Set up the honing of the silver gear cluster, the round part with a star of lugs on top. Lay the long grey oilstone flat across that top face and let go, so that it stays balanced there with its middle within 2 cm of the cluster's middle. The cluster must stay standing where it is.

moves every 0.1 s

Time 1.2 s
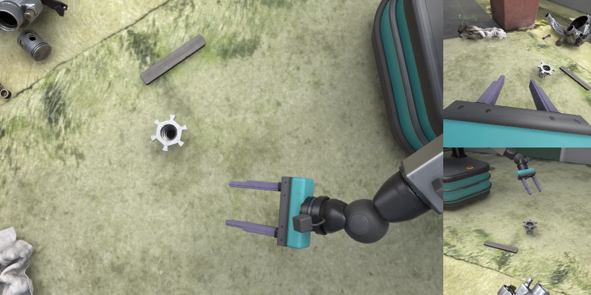C585 R505696238421561504506501600070e577640246

R485509552502490500500
R485508551501491500500
R485509551501491501500
R484509551501492501500
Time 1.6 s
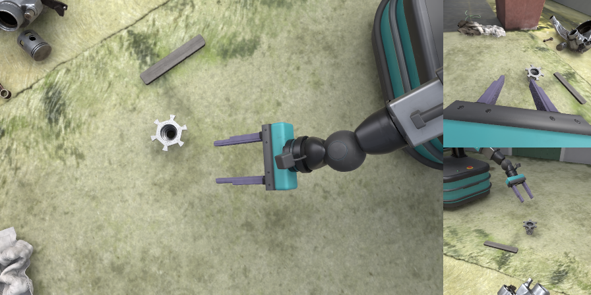C585 R498700261421561494492500600070e572643272

R484510551501492500500
R484510551501492500500
R484511552501492500500
R484511550500493501500
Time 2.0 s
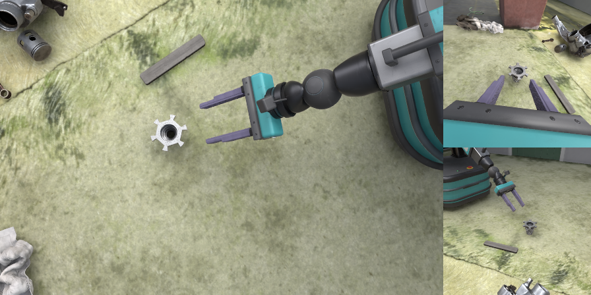C585 R491705283422561484479499598070e566646295

R484510548500493501500
R484511547500493501500
R484513548500492500500
R483514549500491500500
